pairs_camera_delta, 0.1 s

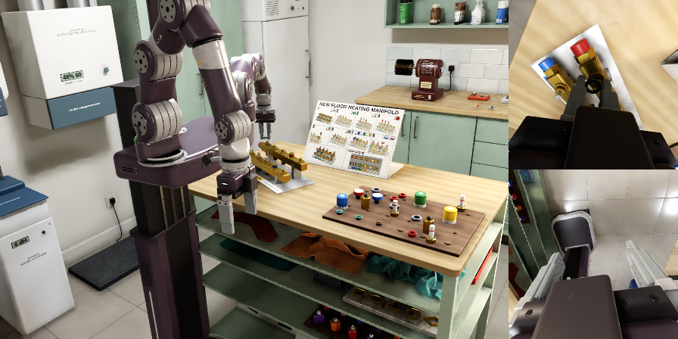R -34 114 1047, 6 93 37, -49 35 -80, 94. L 53 -154 2079, 6 93 37, 98 1 -19, 24. Base. Camera 759, -6 -93 -37

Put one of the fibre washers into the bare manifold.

R: position x=+0 y=+0 z=+0 | L: position x=+1 y=+1 z=+0 grip=-24 | base forward=+0 left=+0 turn_left=+0.0
